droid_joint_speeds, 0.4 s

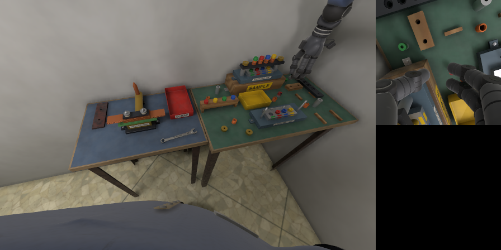R joints 120 32 -130 80 -72 29 -53, 903 -340 124, -1 0 -100, -99 -11 1, 29, tips 0 -26 177, 15 25 178, -15 25 178. Torso joints 549. Base. Camera 128 14 555, 57 16 -80, 27 -96 -1

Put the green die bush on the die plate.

[-0.27, -0.30, -0.11, -0.77, 0.01, 0.23, -0.31, 0.81, 0.000, 0.000, 0.000, 0.000, 0.000, 0.000, 0.000, 0.000, 0.000, 0.001, 0.000, 0.000, 0.000]
